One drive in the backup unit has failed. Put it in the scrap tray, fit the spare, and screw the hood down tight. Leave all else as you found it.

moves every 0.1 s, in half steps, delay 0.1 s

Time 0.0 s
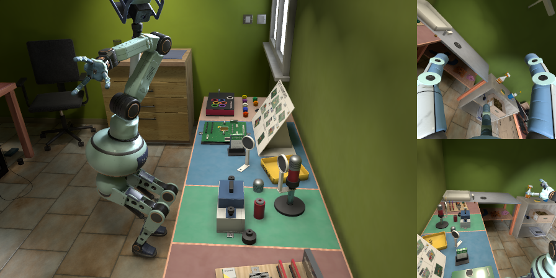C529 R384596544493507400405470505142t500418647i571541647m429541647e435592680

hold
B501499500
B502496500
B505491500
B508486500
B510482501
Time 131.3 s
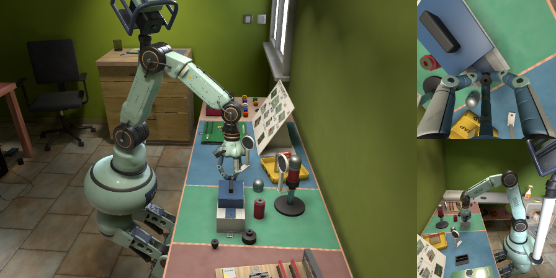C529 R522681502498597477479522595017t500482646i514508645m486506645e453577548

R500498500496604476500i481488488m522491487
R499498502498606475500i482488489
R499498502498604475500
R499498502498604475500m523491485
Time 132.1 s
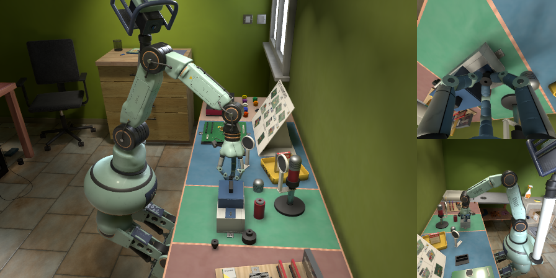C529 R522681502497597477598507518017t500483646i512509644m485507647e453577548

R499498502498602475500t500517491m525490483
R500498503498602475500
R500500503498602475500
R500500503498604475500t500515492i482484488m525488482
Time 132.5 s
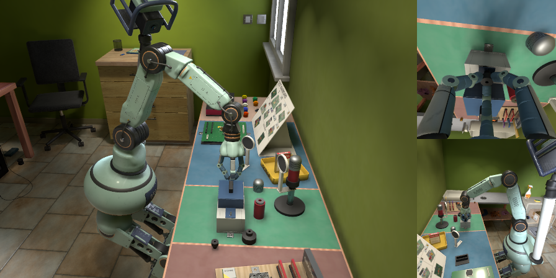C529 R521682502497597478583490445017t500485645i514509645m486509647e453577548

R502498501496604476500
R502498501496604476500
R502498501495602475500t499513493i480484486m524486482
R502498501496604473500
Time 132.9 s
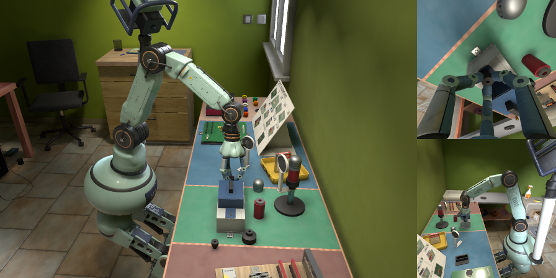C529 R521682502497597478517479404017t500486644i515509646m487510647e453577548

R502498501498604475500
R503498500498596477500
R503498500496560486500t500512495i476487485m520485484
R503498500497524495500i474488484m519484484
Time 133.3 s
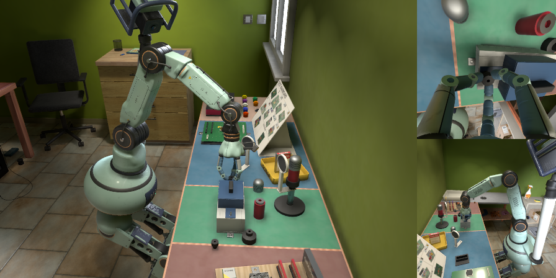C529 R521682503498597478447480417017t500485644i518507647m490512646e453577548

hold
Ri474489484m518482484
hold
Rt500510496i479492489m515487489
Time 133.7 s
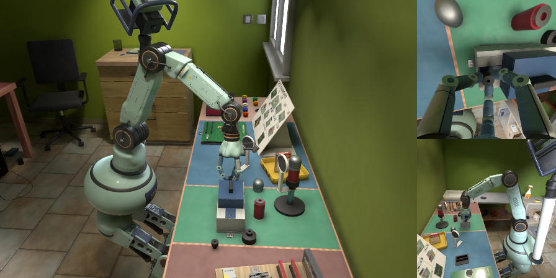C529 R521682503498597477443480420017t500485644i517507647m489512646e453577548

R501496498t500503499i493497497m505495497
R501494498499496502500t500499500i501500500m499501500
R501492498499486504500t500497500i503501500m498502500
R501490498499468507500t500495500i504502499m496503499
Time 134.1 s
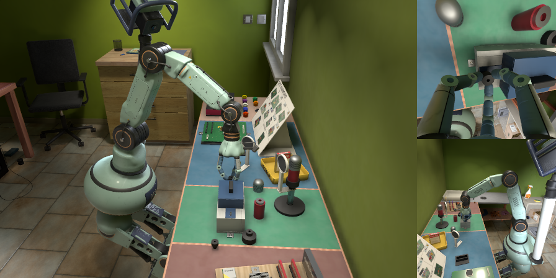C529 R521681503498597477445480419021t500483645i519508647m488513646e453577548

R501492498500436516500t500492501i504504499m492502500
R500496500501408521500t500494502i502504500m491501500
R500502500501394527500m494499500
R500506500501398524500m497499500
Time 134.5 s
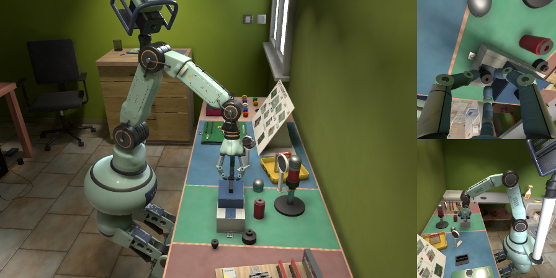C529 R521680503498597477496477403034t500476646i522512647m480514646e452577548

R500506500500436516500
R500502500501478506500m500499501
Rt500499500
hold
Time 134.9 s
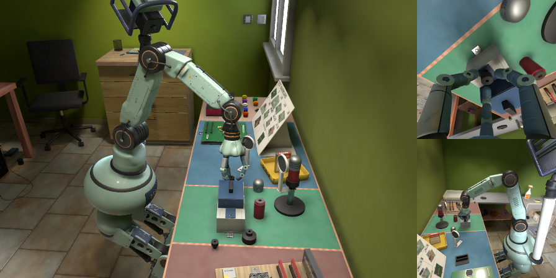C529 R521681503498597477535479409035t500475646i522512647m478513647e453577548

Rt500505500i495498500m505497500
R498502499t500505500
R498506499500502500500t500505500i495497500m505497500
R500504500500510497500t500505500i495497500m505497500
R500502500499526494500t500502500i498499499m502499499
